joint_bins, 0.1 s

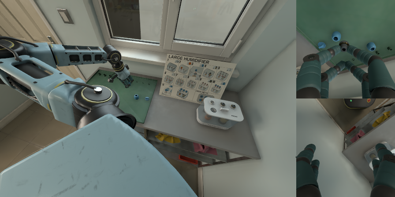R joints -40 134 58 106 -57 88 140, 431 -197 334, 0 0 -100, 0 100 0, 112, tips 19 -66 131, 19 66 131, -19 66 131, -19 -66 131. L joints 67 129 -84 125 -87 57 97, 272 529 154, 24 5 -97, -19 98 1, 9, tips 18 9 130, 19 -16 131, -19 -6 131, -19 5 131. Torso joints 752. Base. Head 54 52. Camera 95 62 606, 36 50 -79, 81 -59 0

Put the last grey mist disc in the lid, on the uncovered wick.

128 128 128 128 128 128 128 255 128 128 128 128 128 128 128 128 128 128 128 128 126 119 137 133 126 133 140 0 128 128 128 128 128 128 128 128 128 128 128 128 128 128 128 128 128 128
